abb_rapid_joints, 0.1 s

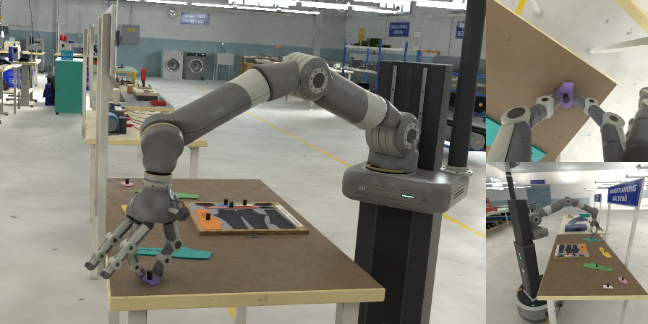R joints 19 62 -7 54 -12 71 -28, 755 -278 33, 7 -2 -100, 96 -29 7, 21, tips 0 -24 176, 30 125 157, 0 21 178, -30 125 157. Torso joints 747. Base. Camera 1814 552 524, -85 -49 -19, -51 86 6
MoveAbsJ [18.8,61.5,-6.9,54.4,-12.2,71.2,-28.4], vmax, fine, tool0;
g_MoveTo 21.1;
Set_thumb [0.0,-23.7,175.5];
Set_index [30.3,124.6,156.9];
Set_middle [0.0,20.8,177.8];
Set_ring [-30.3,124.5,157.0];
Set_torso [747.4];
Set_base [0.0,0.0,0.0];

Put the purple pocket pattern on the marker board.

MoveAbsJ [18.9,61.4,-6.9,54.9,-12.0,70.8,-28.4], vmax, fine, tool0;
g_MoveTo 14.1;
Set_thumb [0.0,-19.6,175.5];
Set_index [30.3,124.6,156.8];
Set_middle [0.0,16.8,177.8];
Set_ring [-30.3,124.6,157.0];
